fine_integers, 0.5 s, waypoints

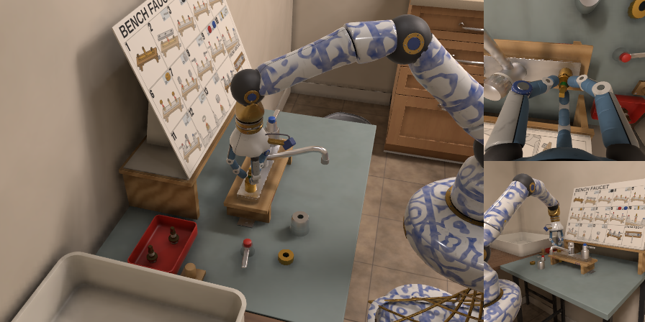R 609 54 124, 1 -10 -100, 57 82 -8, 18, tips 0 -18 147, 13 7 146, -15 8 146. Base. Camera 463 954 871, 14 -78 -61, -99 -17 -2
60915,5436,12407,9320,29581,-1417,1761,0,-1836,14653,1316,706,14646,-1498,828,14638,0,0,0

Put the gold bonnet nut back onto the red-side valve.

60093,6583,14050,6419,30548,-1223,4648,0,-3136,14653,2716,1606,14646,-2698,1528,14638,13,8,-1
